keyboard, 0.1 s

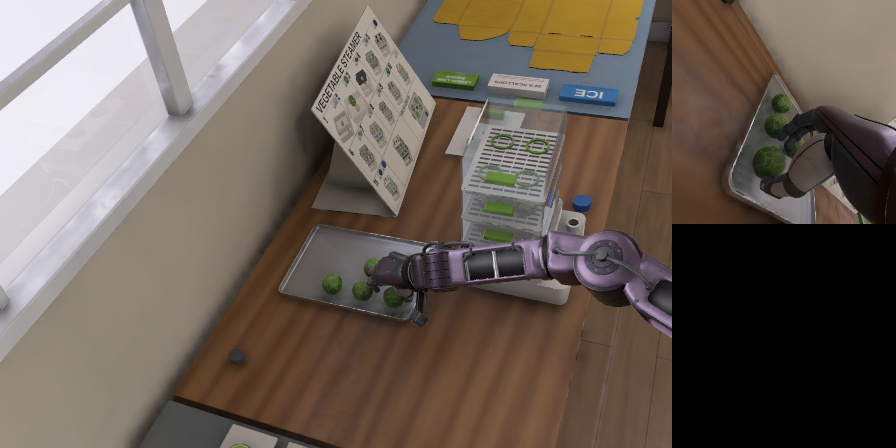R -26 1015 907, 2 94 35, -85 -17 49, 45, tips 13 10 104, 20 68 105, 5 68 105, -9 34 55, -18 33 50. Base. Camera 1057, -9 67 73, 99 13 0

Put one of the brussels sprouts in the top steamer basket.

> f1 x1
